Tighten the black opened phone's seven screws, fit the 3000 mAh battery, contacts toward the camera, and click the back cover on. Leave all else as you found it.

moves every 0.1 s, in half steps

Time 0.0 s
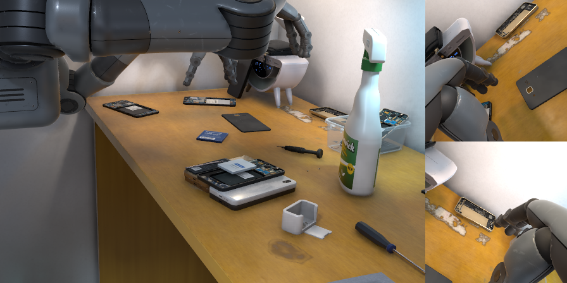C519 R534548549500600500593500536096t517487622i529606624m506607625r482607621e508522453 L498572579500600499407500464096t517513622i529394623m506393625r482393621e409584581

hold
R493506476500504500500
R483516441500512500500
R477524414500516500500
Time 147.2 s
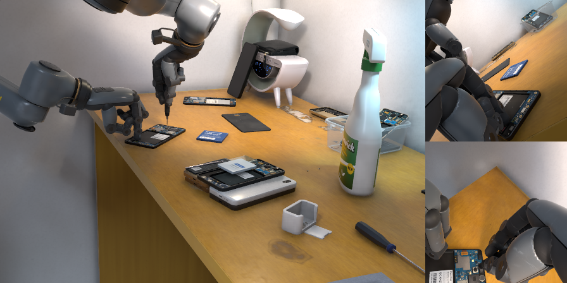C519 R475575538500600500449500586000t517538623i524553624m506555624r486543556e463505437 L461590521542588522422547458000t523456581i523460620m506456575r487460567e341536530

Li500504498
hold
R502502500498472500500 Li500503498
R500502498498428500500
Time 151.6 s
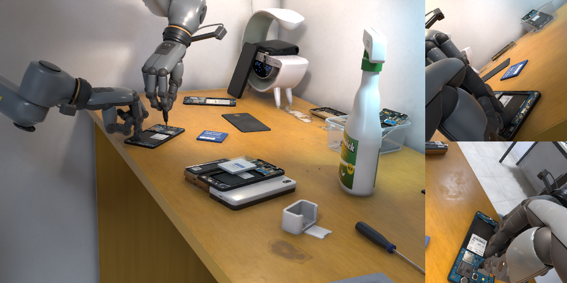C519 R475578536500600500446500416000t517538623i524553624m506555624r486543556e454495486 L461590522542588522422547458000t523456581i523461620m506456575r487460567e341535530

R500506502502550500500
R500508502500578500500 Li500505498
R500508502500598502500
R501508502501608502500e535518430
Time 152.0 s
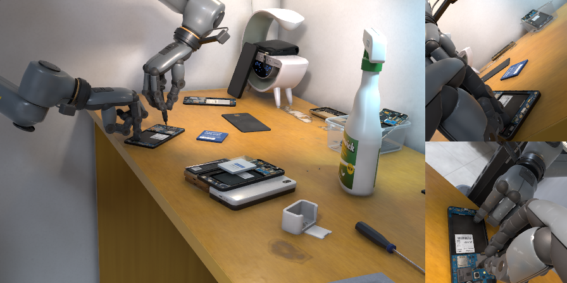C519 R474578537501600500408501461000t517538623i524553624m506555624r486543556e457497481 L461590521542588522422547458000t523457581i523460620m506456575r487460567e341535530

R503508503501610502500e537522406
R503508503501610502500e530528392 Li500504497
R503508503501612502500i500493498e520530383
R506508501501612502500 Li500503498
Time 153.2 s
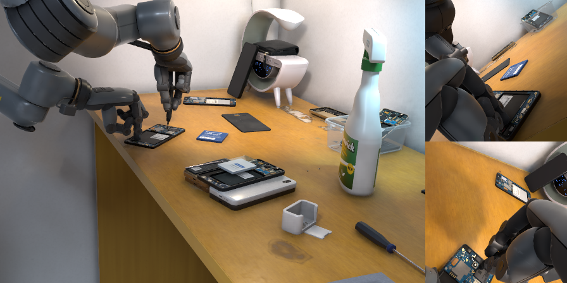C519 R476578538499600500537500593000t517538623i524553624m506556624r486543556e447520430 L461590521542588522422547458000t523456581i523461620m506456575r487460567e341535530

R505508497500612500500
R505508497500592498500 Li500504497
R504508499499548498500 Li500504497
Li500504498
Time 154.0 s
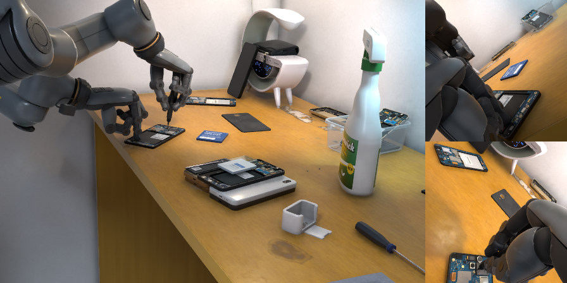C519 R476578538500600501579499562000t517538623i524553624m506556624r486543556e430531437 L461590521542588522422547458000t523456581i523460621m506456575r487460567e341535530

hold
hold
hold
hold
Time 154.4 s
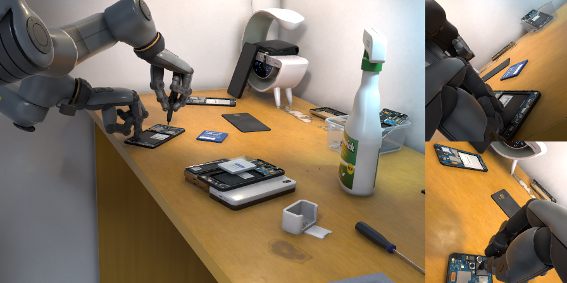C519 R476578538500600501579499562000t517538623i524553624m506556624r486543556e430531437 L461590521542588522422547458000t523456581i523460620m506456575r487460567e341535530

hold
hold
hold
hold
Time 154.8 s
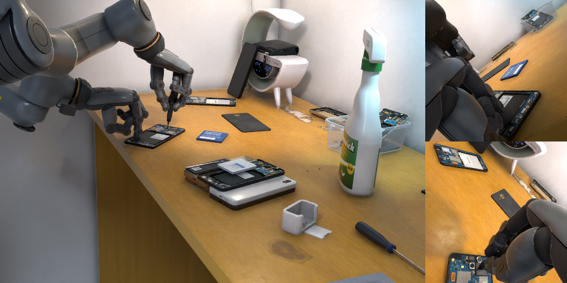C519 R476578538500600501579499562000t517538623i524553624m506556624r486543556e430531437 L461590521542588522422547458000t523456581i523460620m506456575r487460567e341535530

R502496499
R502486499498496500500
R504486501500476500500 Li500503498
R501492502500452500500 Li500503498
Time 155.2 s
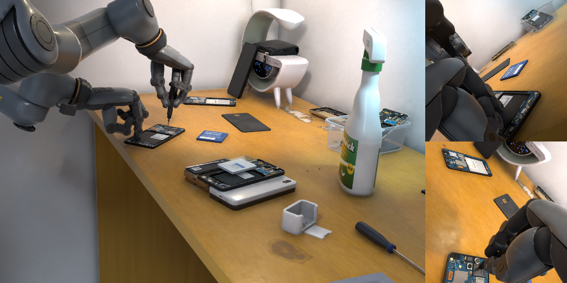C519 R476576538500600500571500571000t517538623i524553624m506556624r486543556e432531435 L461590522542588522422547458000t523456581i523461620m506456575r487460567e341535530

R501498502500424500500 Li500504498
R499500504500402500500
R499498504500394500500
R500498502500392500500 Li500504498
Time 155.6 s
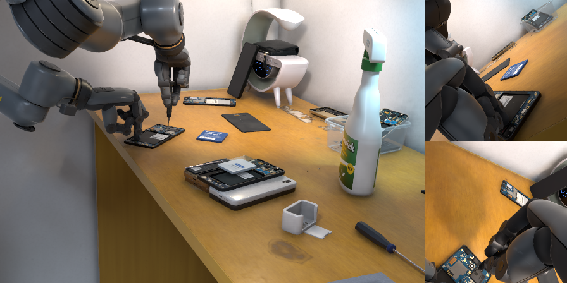C519 R476575538501600500508500600000t517538623i524553624m506556624r486543556e448519429 L461590522542588522422547458000t523456581i523461620m506456575r487460567e341535530

R500500500500394502500
R500498500500394502500
R500498500500392502500e537466577
R498498501500388502500
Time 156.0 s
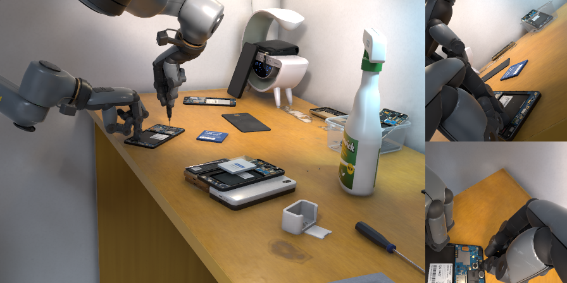C519 R476576538501600500443501582000t517538623i524553624m506556624r486543556e462506439 L461590521542588522422547458000t523456581i523461620m506456575r487460567e341535530

R496498501500388502500
R498498500500388502500
R499502498498388501500
R500502500498386500500
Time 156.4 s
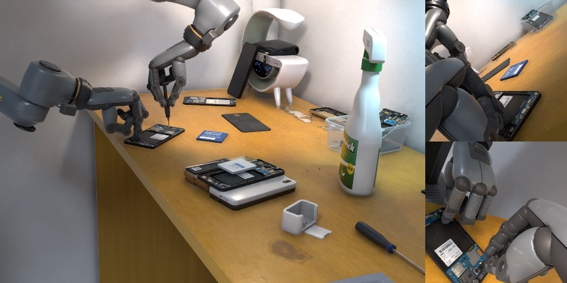C519 R475576537500600501400500505000t517538623i524553624m506556624r486543556e463501463 L461590521542588522422547458000t523456581i523461620m506456575r487460567e341536530

R500502498498386500500
R503502497498388500500
R505502497499388498500
R505500497499390498500e478484550
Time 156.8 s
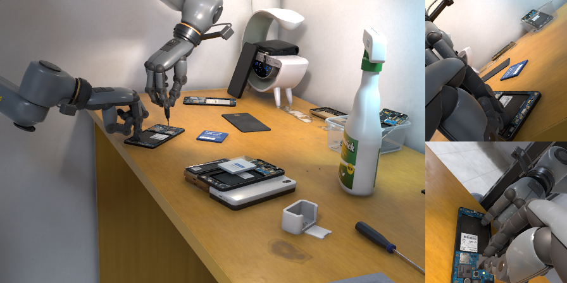C519 R475576537500600501422500438000t517538623i524553624m506556624r486543556e456497482 L461590522542588522422547458000t523456581i523461620m506456575r487460567e341536530

R502500499496424499500
R502500500496468499500
R502502500
Li500503498
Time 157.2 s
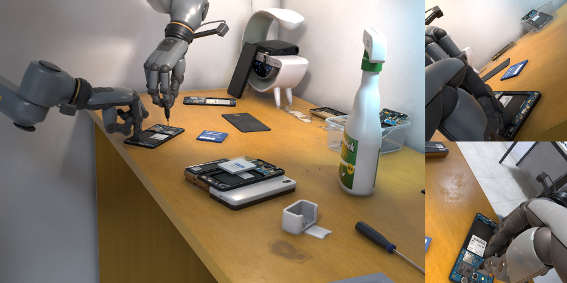C519 R476576536500600500447499415000t517538623i524553624m506556624r486543556e454495486 L461590522542588522422547458000t523456581i523461620m506456575r487460567e341535530

hold
hold
hold
hold
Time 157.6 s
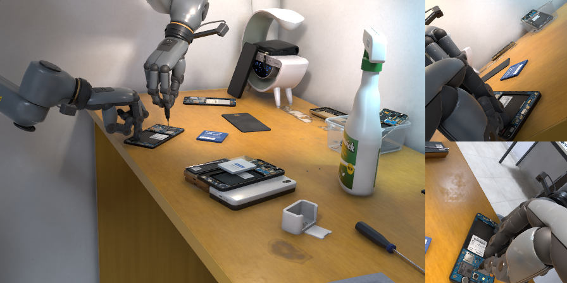C519 R476576536500600499447499415000t517538623i524553624m506556624r486543556e454495486 L461590522542588522422547458000t523456581i523461619m506456575r487460567e341535530

hold
Li500504498
Rt502522490i500493497
hold
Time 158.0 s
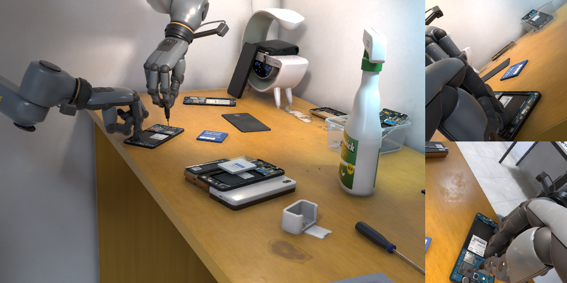C519 R476576536500600499447499415000t517538623i524553624m506556624r486543556e454495486 L461590522542588522422547458000t523456581i523462619m506456575r487460567e341535530

hold
R500504498
R499506496t501517493i500494497m500486492
R499508496t501514495i500496498m500488494
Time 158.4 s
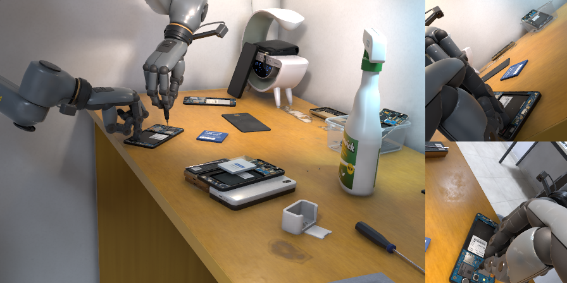C519 R475577536500600499447499415000t517538622i524553624m506556624r486543556e455495485 L461590522542588522422547458000t523456581i523462619m506456575r487460567e341535530

R499508498
R498508500
R498508500
R500506500t501516494
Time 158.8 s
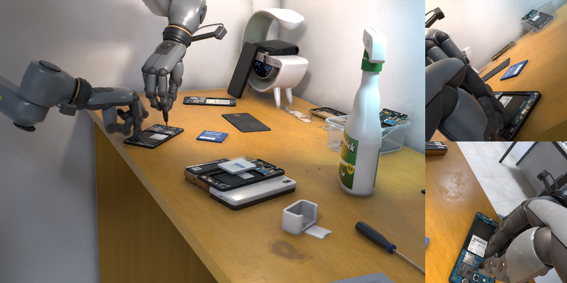C519 R475577536500600499447500415000t517538623i524553624m506556624r486543556e454496485 L461590521542588522422547458000t523456581i523462619m506456575r487460567e341535530

Rt501518493i500494498m500486493
Rt501521492i500493498m500485492
Rt502522491i500492497
hold
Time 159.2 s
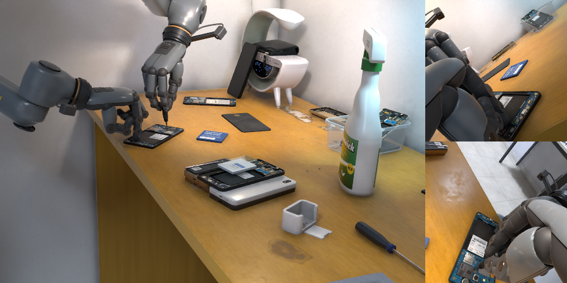C519 R475577536500600499447500415000t517539623i524553624m506556624r486543556e454496485 L461590521542588522422547458000t523456581i523462619m506456575r487460567e341535530

Rm500484491
hold
hold
hold
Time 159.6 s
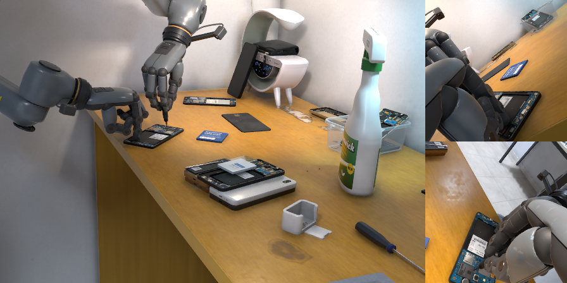C519 R475577536500600500447500415000t517538623i524553624m506556624r486543556e454496485 L461590521542588522422547458000t523456581i523462619m506456575r487460567e341535530

hold
hold
hold
R502502500
